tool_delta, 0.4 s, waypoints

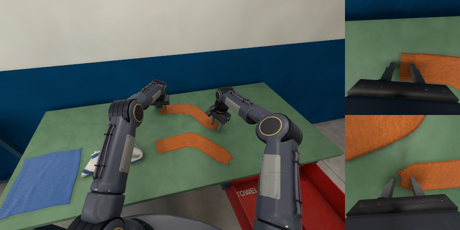R 249 662 569, 0 100 0, -60 0 80, 44. L -78 661 721, -2 94 34, 100 0 7, 44. Base. Camera 1502, 0 71 70, 100 0 0

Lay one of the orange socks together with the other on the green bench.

R500500507 L498500506 B500500500
